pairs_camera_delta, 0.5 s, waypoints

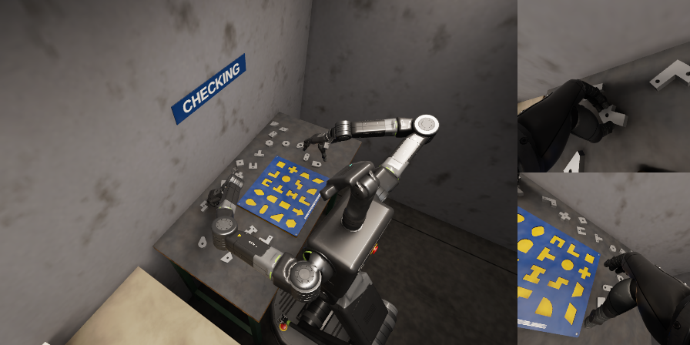R 276 -93 1355, 3 65 76, -75 -48 44, 96, tips 15 -12 123, 21 106 124, 4 106 125, -13 107 122, -28 104 102. L -206 158 1419, 4 65 76, 99 6 -10, 23, tips 15 -27 124, 23 -65 125, 5 -66 125, -10 -43 56, -22 -41 51. Base. Camera 2050, -3 -65 -76

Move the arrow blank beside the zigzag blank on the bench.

R: position x=+0 y=+0 z=+0 | L: position x=-1 y=+4 z=+5 grip=-15 thumb thumb_x=+1 thumb_y=-27 thumb_z=-10 index index_x=-1 index_y=+15 index_z=-5 middle middle_x=+0 middle_y=+16 middle_z=-6 ring ring_x=-1 ring_y=+0 ring_z=+0 little little_x=+0 little_y=+0 little_z=+0
